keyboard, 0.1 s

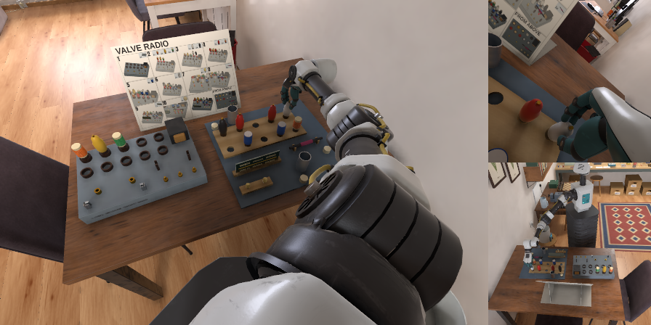R 185 610 732, 0 100 0, -40 0 92, 22, tips 15 26 124, 24 61 125, 6 65 126, -10 40 66, -21 39 59. Base. Head -49 53. Camera 698, 2 81 59, 100 -2 0

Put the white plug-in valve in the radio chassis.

> x17 thumb 0 5 -1 index -1 1 -1 middle 0 -3 -1 ring 0 0 -1 little 0 0 -1
